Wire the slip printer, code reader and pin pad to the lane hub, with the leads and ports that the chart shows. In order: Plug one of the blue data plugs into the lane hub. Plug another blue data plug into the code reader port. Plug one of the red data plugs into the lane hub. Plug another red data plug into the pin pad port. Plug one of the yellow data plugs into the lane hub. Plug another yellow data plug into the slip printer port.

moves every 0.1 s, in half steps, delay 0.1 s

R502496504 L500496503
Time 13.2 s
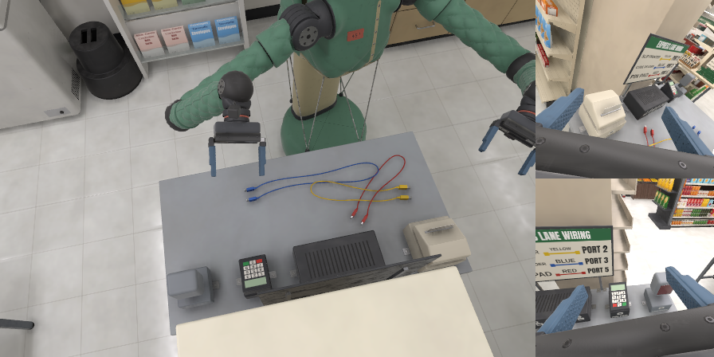C565 R474705348500539408404474489110e409779449 L649727363445530422417481552110e735784493

B499498499
B497493496
B493485493
L495496503 B490478490
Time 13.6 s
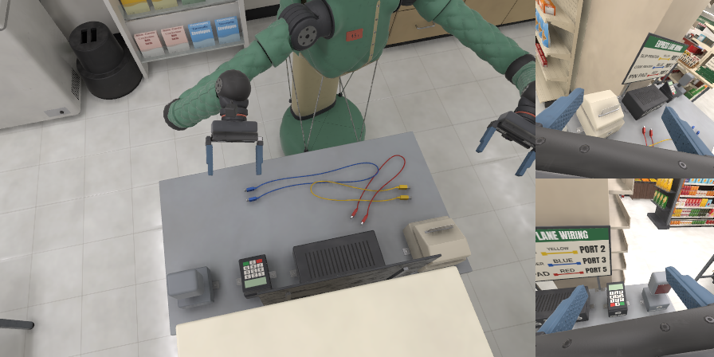C565 R470705349499539408404474490110e407779450 L646728362444530423417480553110e733784491

B487471487
B484465484
B481460481
B479455478
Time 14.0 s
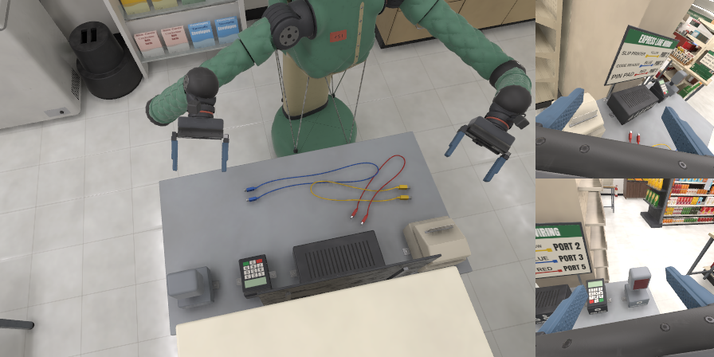C565 R445706353496539408404474494110e390780456 L621727359441530425420481556110e716784485

B478451477
B476448476
B475449475
B475447474
